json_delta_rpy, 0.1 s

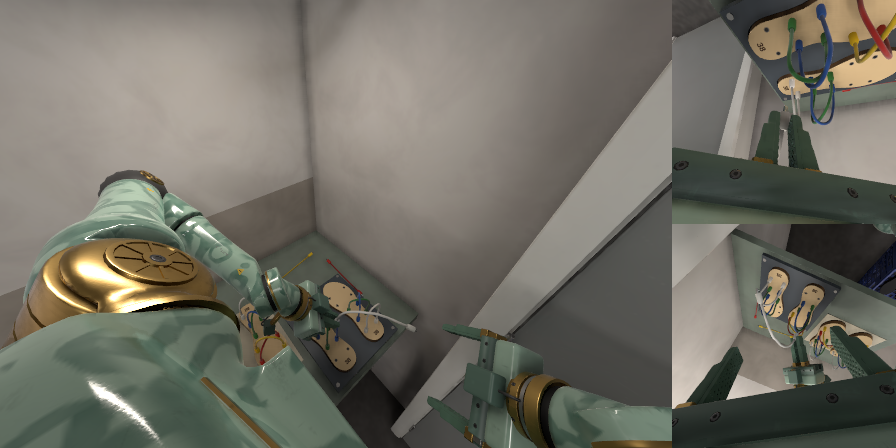R 310 37 306, 18 63 -76, -83 -32 -46, 100. L 281 266 175, 52 -28 -81, 58 81 9, 11. Base. Head 46 39. Camera 91 62 706, 54 56 -63, 72 -70 0

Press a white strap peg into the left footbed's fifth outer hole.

{"left": {"position": {"x": -4.7, "y": -4.8, "z": -13.8}, "rotation": {"roll": -1.5, "pitch": -0.5, "yaw": 0.9}, "grip": 0.00}}
